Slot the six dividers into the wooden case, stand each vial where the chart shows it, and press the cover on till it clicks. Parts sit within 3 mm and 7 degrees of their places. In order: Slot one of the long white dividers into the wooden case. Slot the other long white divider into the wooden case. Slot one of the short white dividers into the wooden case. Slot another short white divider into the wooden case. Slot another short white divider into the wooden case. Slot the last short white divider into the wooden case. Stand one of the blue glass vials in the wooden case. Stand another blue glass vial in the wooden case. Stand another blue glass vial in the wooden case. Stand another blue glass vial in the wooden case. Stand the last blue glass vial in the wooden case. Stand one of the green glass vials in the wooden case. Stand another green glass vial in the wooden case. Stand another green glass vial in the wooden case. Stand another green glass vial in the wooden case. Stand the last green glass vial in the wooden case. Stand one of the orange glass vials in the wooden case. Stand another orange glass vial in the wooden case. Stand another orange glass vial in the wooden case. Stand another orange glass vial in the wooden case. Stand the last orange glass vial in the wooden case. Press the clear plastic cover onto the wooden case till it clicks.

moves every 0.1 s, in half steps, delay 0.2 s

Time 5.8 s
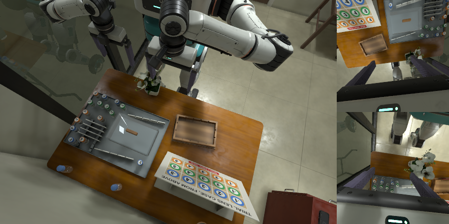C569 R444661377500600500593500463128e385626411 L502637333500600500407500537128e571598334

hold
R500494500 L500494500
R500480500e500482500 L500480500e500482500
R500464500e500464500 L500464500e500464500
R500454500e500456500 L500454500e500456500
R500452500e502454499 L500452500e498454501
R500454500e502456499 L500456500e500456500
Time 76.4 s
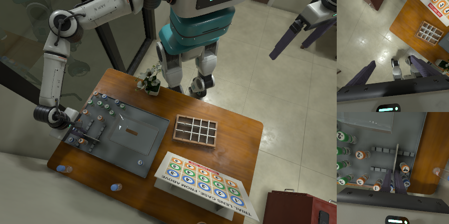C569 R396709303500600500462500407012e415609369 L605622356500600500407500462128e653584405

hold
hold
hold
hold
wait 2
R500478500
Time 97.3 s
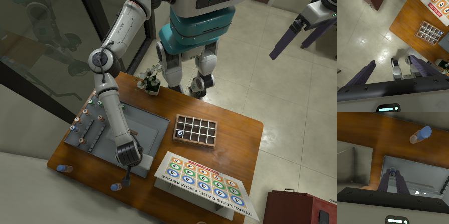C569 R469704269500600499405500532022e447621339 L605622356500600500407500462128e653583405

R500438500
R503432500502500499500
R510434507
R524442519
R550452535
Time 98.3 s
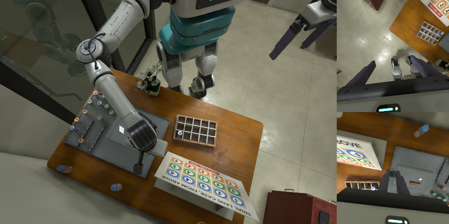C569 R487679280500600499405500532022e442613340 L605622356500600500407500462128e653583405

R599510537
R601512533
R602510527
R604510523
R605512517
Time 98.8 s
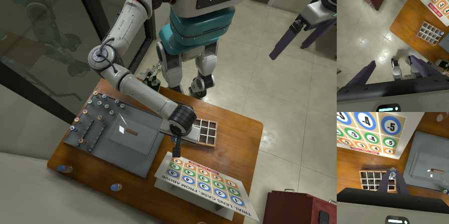C569 R512681290500600500405500532022e452614336 L605622356500600500407500462128e653583405

R604516513
R598520508
R590524504
R568522502
R544516500
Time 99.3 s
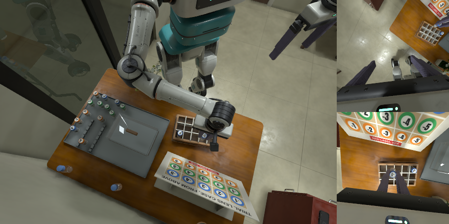C569 R543686295500600500405499532022e479618330 L605622356500600500407500462128e653583405

R520510500
R506504501
R500500500500500497500
hold
R499502498
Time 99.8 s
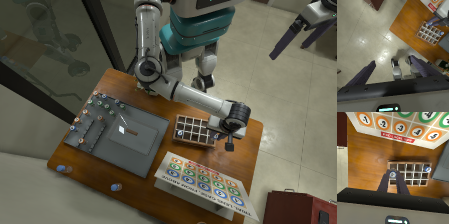C569 R551689295500600500405500532022e484619330 L605622356500600500407500462128e653583405

R496518498
R494536499
R494548499
R500550500
R500540500498500501500
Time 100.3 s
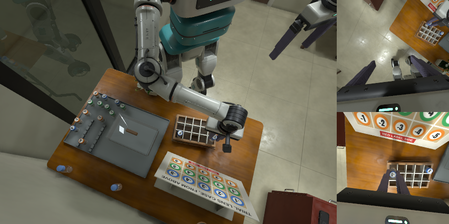C569 R551693295501600500405501532022e484621330 L605622356500600500407500462128e653583405

R500528500
R500514500
hold
hold
R500502500500500500514
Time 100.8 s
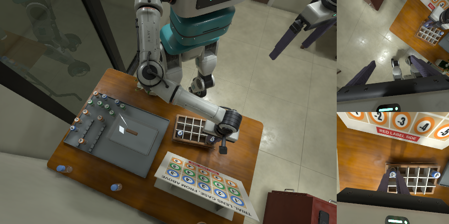C569 R550702295500600500405500532022e485625331 L605622356500600500407500462128e653583405

R500502500500500500510
hold
hold
hold
hold
hold
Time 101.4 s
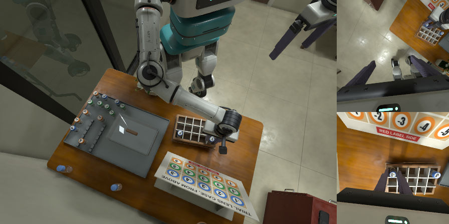C569 R550702295500600500405500532032e485625331 L605622356500600500407500462128e653583405

hold
R500478500
R496458501
R471450511500496500500
R443458524502492499500
R422474532502488499500
R408492538501484502500
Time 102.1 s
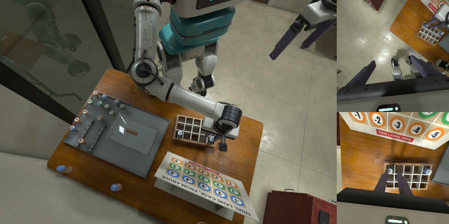C569 R544693298501600500404501529032e476621331 L605622356500600500407500462128e653583405

R402500542501484502500
R402502545503484500500
R403502544503484500500
R402502542501482502500
R402502542501482502500
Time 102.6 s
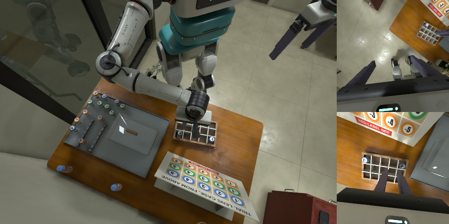C569 R518692309501600499401501514032e448619338 L605622356500600500407500462128e653583405

R402502542503484500500
R404500541503484500500
R404500541501484502500
R404500541500484500500
R404500541502484499500
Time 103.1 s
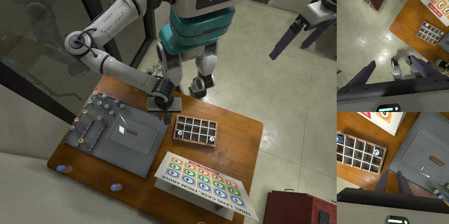C569 R491692320500600499400500498032e425613355 L605622356500600500407500462128e653583405

R402500542503484500500
R404502541501486502500
R404502541501486502500
R404500541500484500500e471460589
R404500541500484500500e478460591
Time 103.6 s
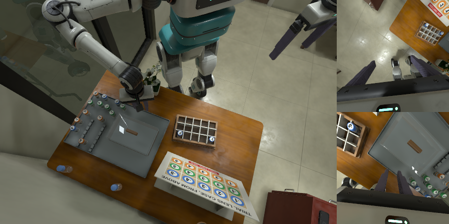C569 R464692332501600500401501483032e410601379 L605622356500600500407500462128e653583405

R405500540500484500500e486464585
R408506540501484502500
R418514533500486500500
R448524524
R476528511501498502500
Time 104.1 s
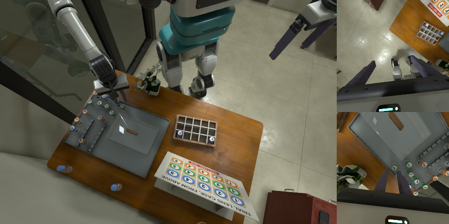C569 R439693342501600500405501469032e406592401 L605622356500600500407500462128e653583405

R491518502
R497506500
hold
hold
R500514500
R500528500
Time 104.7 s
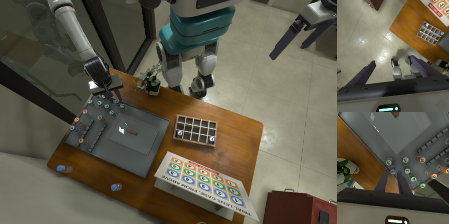C569 R435697344501600500405501468032e406591401 L605622356500600500407500462128e654583405

R499530498498498501500
R500524500
R500514500
hold
hold
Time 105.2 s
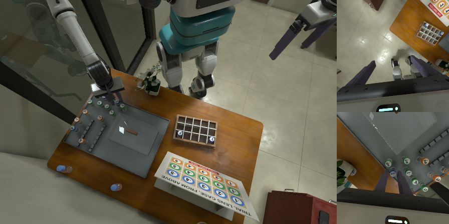C569 R435703344500600500406500467032e407592398 L605622356500600500407500462128e653583405

hold
R500500500500500500478
hold
hold
hold
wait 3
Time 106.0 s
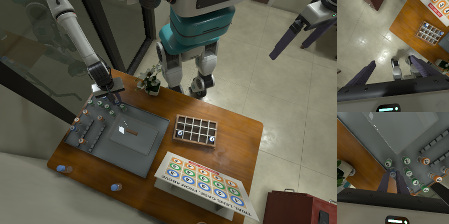C569 R435704344500600500406500467022e407592398 L605622356500600500407500462128e653583405

hold
R500476500
R500452500e500494527
R498438501e500492534
R504434499e501492529
R526440488502498499500e499500508
R552452476502496499500
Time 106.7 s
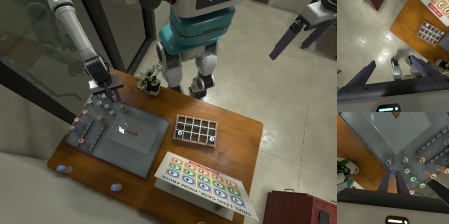C569 R435693344500600499406500467022e407590405 L605622356500600500407500462128e653583405

R577472466500492500500
R592492460500490500500
R600500457500490500500
R598502455500490500500
R597500456499488498500
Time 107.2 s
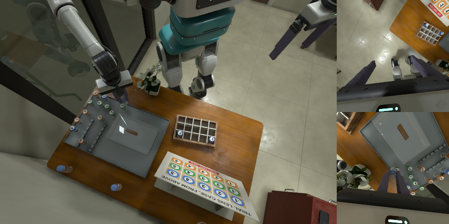C569 R454684335500600500408500461022e408597388 L605622356500600500407500462128e653583405

R597500456499488498500
R598500458500490500500
R600500457500490500500
R598500455499490498500e566534414
R597500456499490498500e571524421
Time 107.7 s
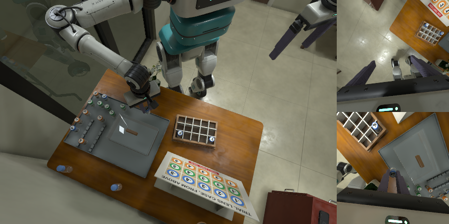C569 R481685324500600501413500452022e420610361 L605622356500600500407500462128e653583405

R597500456499488498500
R598500458499488498500
R598500458499490498500
R597500456497490500500
R597500456497490500500
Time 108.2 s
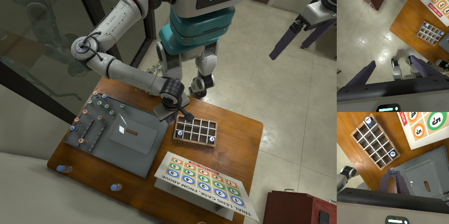C569 R508685312501600501418501443022e442617341 L605622356500600500407500462128e653583405

R597500456499490498500
R594502458499490498500
R584504463499490498500
R558514475
R529524486497498500500
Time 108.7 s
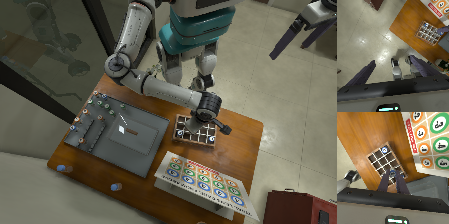C569 R535685300501600501424501435022e469619331 L605622356500600500407500462128e653583405

R510518493
hold
R500500500
hold
R500504500
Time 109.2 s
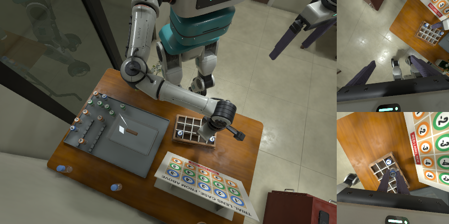C569 R541688297501600500425500434022e473620331 L605622356500600500407500462128e653583405

R500520500
R497536500
R497548500500498500500
R500552500
R502542499
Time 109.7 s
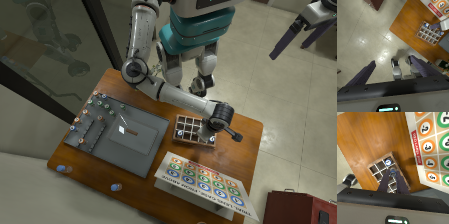C569 R541695297501600500425501433022e474623331 L605622356500600500407500462128e653583405

R500528500
R500512500
hold
R500500500
hold
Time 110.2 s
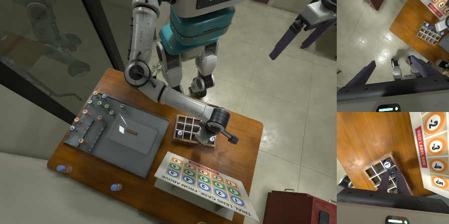C569 R541702297501600500426501433022e475626332 L605622356500600500407500462128e653583405

R500500500500500500514
R500500500500500500510
hold
hold
hold
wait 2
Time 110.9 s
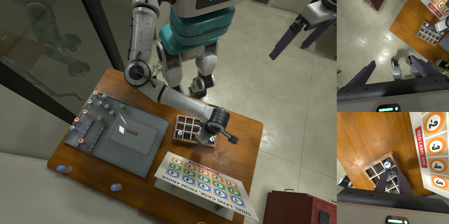C569 R541702297501600500426501433032e475626332 L605622356500600500407500462128e653583405

hold
R500478500
R494458502
R474450512500504500500
R448456524500508500500
R425474533500508500500
R410492539501510502500
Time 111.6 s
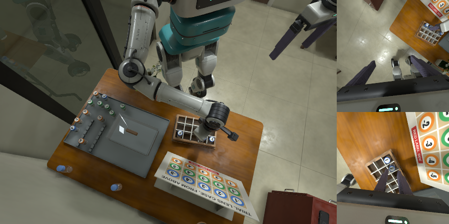C569 R535692300501600499424500435032e467622332 L605622356500600500407500462128e653583405

R405500543503512500500
R405500543503512500500
R405502543503512500500
R406502544501512502500
R405500543501512502500
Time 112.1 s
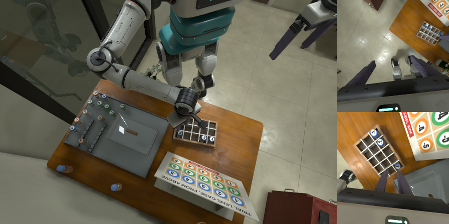C569 R509691311501600500417500444032e441619343 L605622356500600500407500462128e653583405

R405500543503512500500
R405502543502512499500
R406500542500512500500
R406500542501512502500
R405500543503510500500
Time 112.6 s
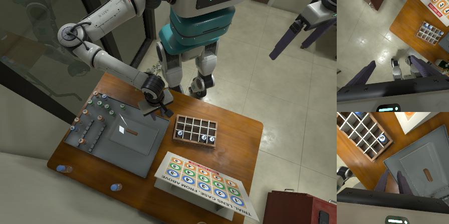C569 R483691323501600499411501454032e419611362 L605622356500600500407500462128e653583405

R405500543503512500500
R405500543500512500500
R405500543500512500500e474454589
R405500543501512502500e481460586
R406500542501512502500
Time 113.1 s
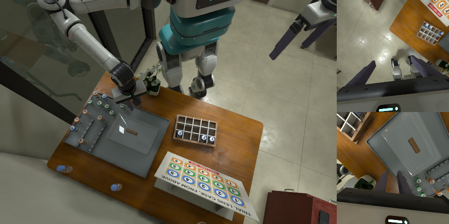C569 R459691333501600500407501463032e410599381 L605622356500600500407500462128e653583405

R405500543501512502500
R405500543500512500500
R406502542500510500500
R411510538500510500500e506480552
R422518532500510500500e504492536
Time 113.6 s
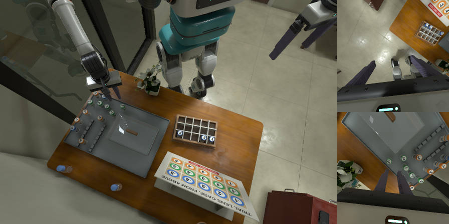C569 R430691346501600500403501475032e407586407 L605622356500600500407500462128e653583405

R449524522501506502500e501500514
R477528509501502502500
R494520502
hold
hold
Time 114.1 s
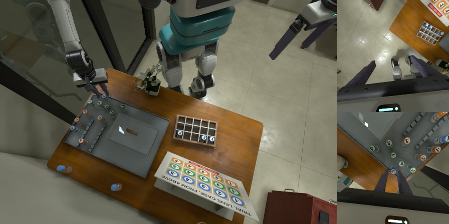C569 R418697351501600500402501479032e408586412 L605622356500600500407500462128e653583405

hold
R500514500
R499528498
R499530498
R500524500
R502514499
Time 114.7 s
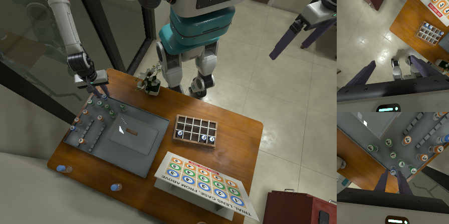C569 R418701351501600500402501479032e407587408 L605622356500600500407500462128e653583405

hold
hold
hold
R500500500498500501478
hold
hold
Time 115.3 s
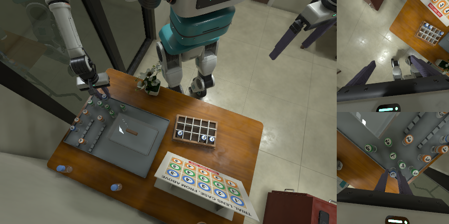C569 R418704351500600500402500479032e407587407 L605622356500600500407500462128e653583405

hold
hold
hold
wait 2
R500478500
R500454500
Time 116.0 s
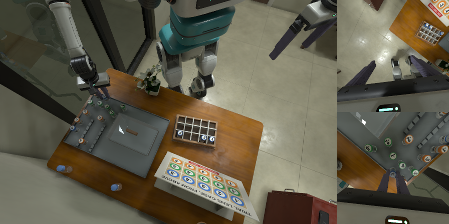C569 R418704351500600499402500479022e407587407 L605622356500600500407500462128e653583405

R500440503e507484532
R504434499e507488532
R522436489502498499500e504490519
R546446478502494499500e501496494
R572470467502490499500e493512468
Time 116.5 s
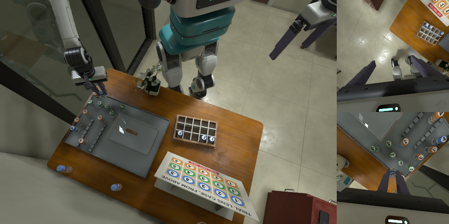C569 R419689351500600499402500479022e409583415 L605622356500600500407500462128e653583405

R591490458500488500500
R596500454500488500500
R596502454500488500500
R596500454500486500500
R595500457499486498500
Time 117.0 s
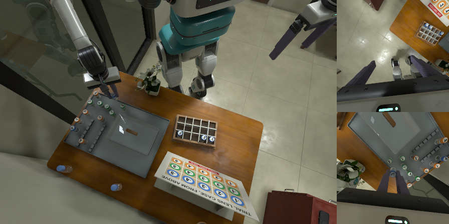C569 R438684342500600500404500471022e407587403 L605622356500600500407500462128e653583405

R597500456499488498500
R596500454499488498500
R596500454499486498500
R596500454500486500500
R597500456500488500500
